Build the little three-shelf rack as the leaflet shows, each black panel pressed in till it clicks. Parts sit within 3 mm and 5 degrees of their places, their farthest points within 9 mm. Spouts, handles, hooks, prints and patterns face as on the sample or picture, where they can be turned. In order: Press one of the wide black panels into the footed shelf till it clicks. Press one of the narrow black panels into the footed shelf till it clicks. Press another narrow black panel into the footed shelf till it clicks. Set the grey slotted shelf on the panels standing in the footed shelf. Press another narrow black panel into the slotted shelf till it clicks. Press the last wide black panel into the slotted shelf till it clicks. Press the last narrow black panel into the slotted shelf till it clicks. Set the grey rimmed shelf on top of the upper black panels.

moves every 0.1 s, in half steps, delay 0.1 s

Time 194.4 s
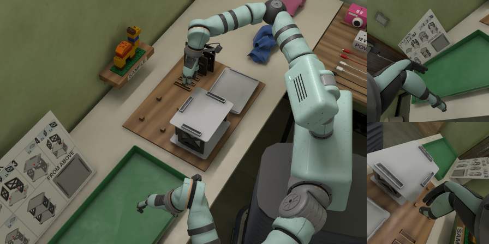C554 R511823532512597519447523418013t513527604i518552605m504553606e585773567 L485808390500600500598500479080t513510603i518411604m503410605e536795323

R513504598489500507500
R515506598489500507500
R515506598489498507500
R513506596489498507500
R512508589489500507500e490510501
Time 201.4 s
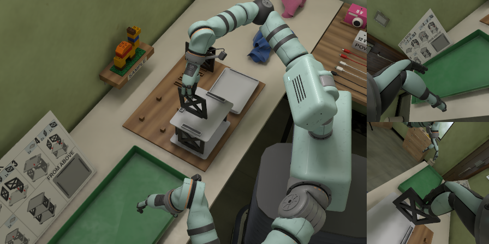C554 R509795487508600496447501415002t513531604i518546605m503546605e571766559 L485808390500600500598500479080t513510603i518411604m503410605e535795323

R498512456
R502516478
R503512494
R502506500
hold
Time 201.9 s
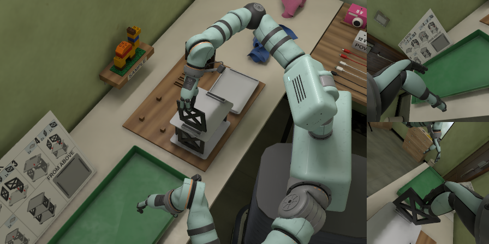C554 R508798478508600495447500415002t513531604i518546605m503546605e563767554 L485808390500600500598500479080t513510603i518411604m503410605e535795323

hold
hold
hold
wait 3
R504498502
Rt499513496i499492497m501494497
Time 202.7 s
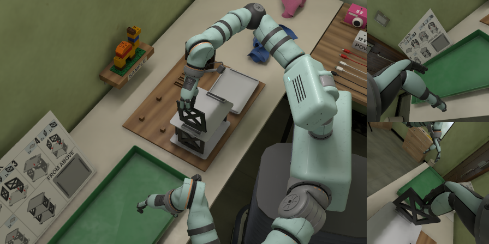C554 R508799478508600495447500415002t513531604i518546605m503546605e563767554 L485808390500600500598500479080t513510603i518411604m503410605e535795323

hold
hold
R502498502498496502500
R504500502498494504500
R504500502497494506500
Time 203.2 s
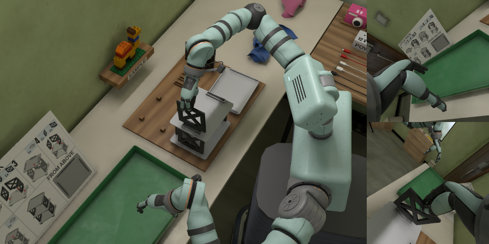C554 R508799478508600494449499414002t512531605i517546605m503546605e564768555 L485808390500600500598500479080t513510603i518411604m503410605e535795323

R504502502497492506500
R504506500
R502506500500498502500
R502506500502500504500
R504504500503500506500
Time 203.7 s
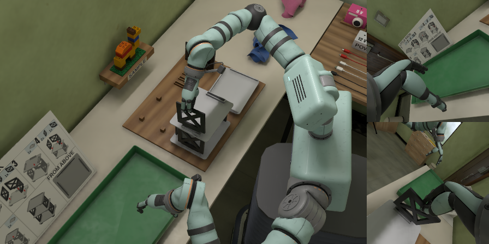C554 R508801478504600494452496412002t512531605i517546605m503546605e565770556 L485808390500600500598500479080t513510603i518411604m503410605e535795323

R506502499505500509500
R511502495505500509500
R511504495503500506500
R511502495504500504500
hold
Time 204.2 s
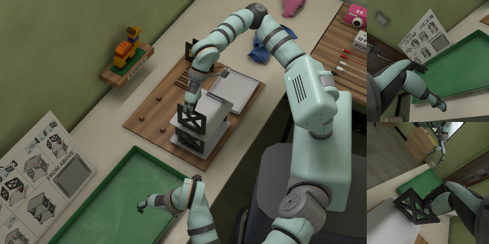C554 R510803478497600498452497412002t512531605i517546605m503546606e566769556 L485808390500600500598500479080t513510603i518411604m503410605e535795323

hold
hold
R504504500t500516494i500490496m501493496
R504510500t501517493i500489496
R502510500
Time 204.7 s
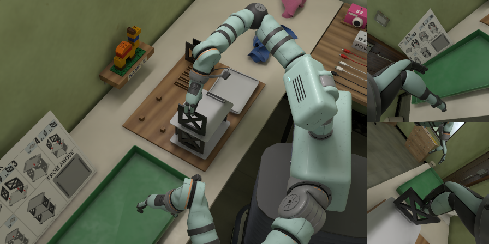C554 R510804477497600498453497412002t512531605i517546605m504545605e566769556 L485808390500600500598500479080t513510603i518411604m503410605e535795323

R502514500
hold
hold
R502504502
R502498502
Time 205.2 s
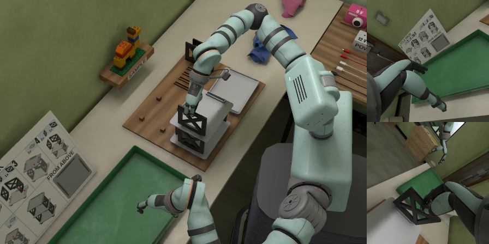C554 R510804477496600498452497412001t512532604i518546605m504546605e566770556 L485808390500600500598500479080t513510603i518411604m503410605e535795323

R504496502
R504498502
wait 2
Rt500508497i499494497m500496498
Rt501500500i500499500m500499500
Rt500499500i500501500m500501500
Rt500499500i500502500m500502500
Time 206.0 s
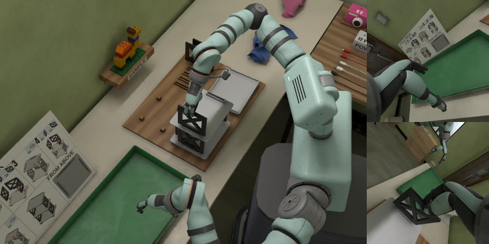C554 R510804477497600498453497412004t513531604i518548606m504547606e566769556 L485808390500600500598500479080t513510603i518411604m503410605e535795323

Rt500498500i500502500m500502500
Rt500497500i500502500m500503500
Rt500496500i500504500m500504500
Rt500498500i500503500
Rt500499500
Rt500499500
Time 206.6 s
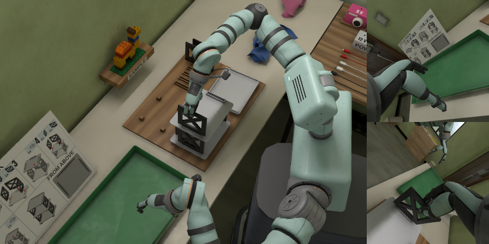C554 R510804477497600498453497412012t513527604i518552606m504552606e566770557 L485808390500600500598500479080t513510603i518411604m503410605e535795323

R502496500
R502492500
R504480502
R505468507
R506466521
R508472541e529486515
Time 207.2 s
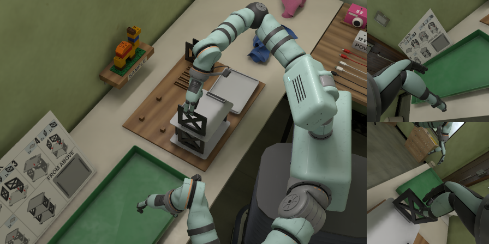C554 R510800478497600498452497412014t513526604i518553606m504553606e566768557 L485808390500600500598500479080t513510603i518411604m503410605e535795323

R510488563500502500500
R510508583
R511522595500502500500
R511526599
R511528597502502498500
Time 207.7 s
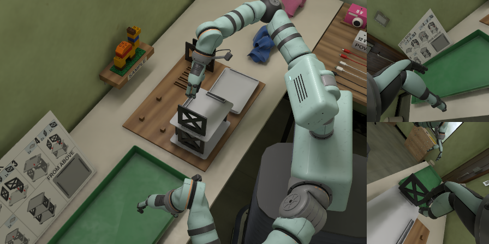C554 R512800497497600498451497413014t513526604i518553606m504553606e580768564 L485808390500600500598500479080t513510603i518411604m503410605e536795323

R511528597
R511526597502502498500
R511526597
R511528595502502498500
R513528596
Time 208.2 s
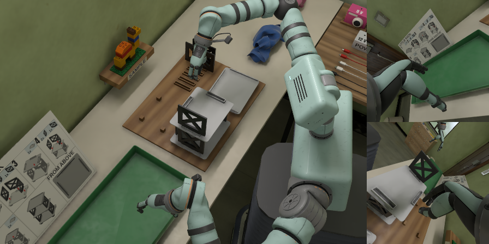C554 R515808524498600498450497413014t513526604i518553606m504553606e595770568 L485808390500600500598500479080t513510603i518411604m503410605e535795323

R511526597500502500500
R511526597500502500500
R513528598502502498500
R511528595
R511526595502502498500
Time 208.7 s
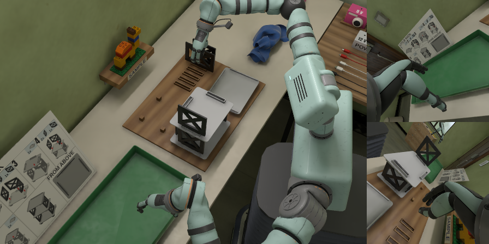C554 R518817552499600498448498414014t513526604i518553606m504553606e601771570 L485808390500600500598500479080t513510603i518411604m503410605e535795323

R511528595
R509528591502502500500
R508530585502502498500
R508530569504502498500
R506532545e472512497
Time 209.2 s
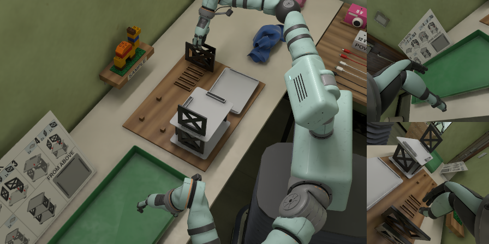C554 R520825578500600498447498415014t513526604i518553606m504553606e596776570 L485808390500600500598500479080t513510603i518411604m503410605e535795323

R504526524e480508496
R501514508e490510497
hold
R502500498
hold
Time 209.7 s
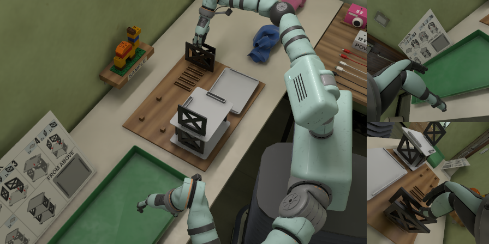C554 R521832585500600500447500415014t513526604i518553606m504553606e593779570 L485808390500600500598500479080t513510603i518411604m503410605e535795323

hold
hold
hold
R500496496
R501496494
hold
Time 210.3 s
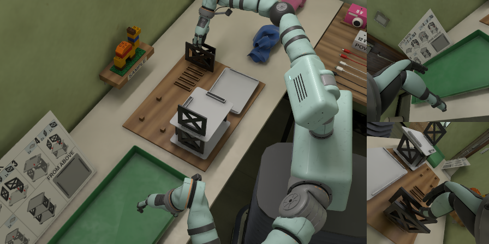C554 R521832585500600500447500415014t513526604i518553606m504553606e593779570 L485808390500600500598500479080t513510603i518411604m503410605e535795323

hold
R502500498
R500506496
R500512496
R500516496
R502518496
